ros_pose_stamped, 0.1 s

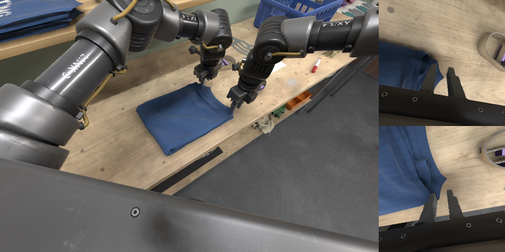R 551 -90 199, 6 6 -100, 71 -71 0, 22. L 691 55 198, 35 9 -93, 70 -69 20, 22. Base. Head 12 57. Camera 119 13 683, 53 11 -84, 20 -98 0
right_pose: {position: {x: 0.5507, y: -0.0897, z: 0.1994}, orientation: {x: -0.923, y: -0.382, z: -0.039, w: 0.018}}
right_gripper: {position: 0.0219}
left_pose: {position: {x: 0.6910, y: 0.0551, z: 0.1976}, orientation: {x: 0.901, y: 0.393, z: 0.181, w: 0.032}}
left_gripper: {position: 0.0218}
base: {forward: 0.0000, left: 0.0000, turn_left: 0.000}
head: {pan: 0.202, tilt: 1.000}

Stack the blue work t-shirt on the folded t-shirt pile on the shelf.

right_pose: {position: {x: 0.5506, y: -0.0882, z: 0.2165}, orientation: {x: -0.923, y: -0.383, z: -0.037, w: 0.014}}
left_pose: {position: {x: 0.6898, y: 0.0552, z: 0.2147}, orientation: {x: 0.901, y: 0.392, z: 0.184, w: 0.035}}
head: {pan: 0.200, tilt: 1.000}
